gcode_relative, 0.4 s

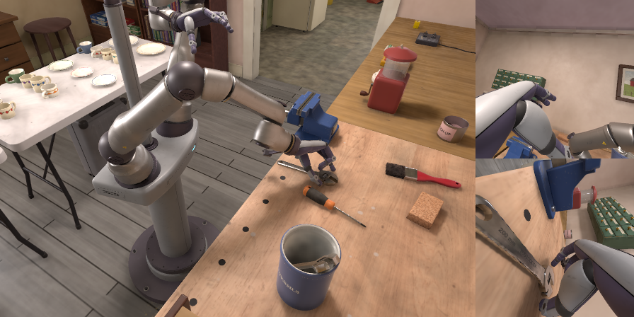R 671 -64 24, 66 -28 -70, 49 87 11, 39, tips 16 10 137, 26 94 138, 5 37 98, -11 31 88. L 241 71 370, 65 -66 -37, -73 -41 -55, 106, tips 17 12 136, 28 -115 137, 5 -116 138, -18 -116 134. Camera 621 -857 739, -23 72 -66, 96 29 0

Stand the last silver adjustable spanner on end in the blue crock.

T1 G91 G1 X-0.1 Y0.5 Z-6.7 A0.0 B0.0 C0.0 S33.8
T1 M100 (thumb) 0.1 3.9 -0.1
T1 M100 (index) -0.2 -2.0 0.0
T1 M100 (middle) 0.0 -0.2 -1.3
T1 M100 (ring) 0.0 0.2 -0.7
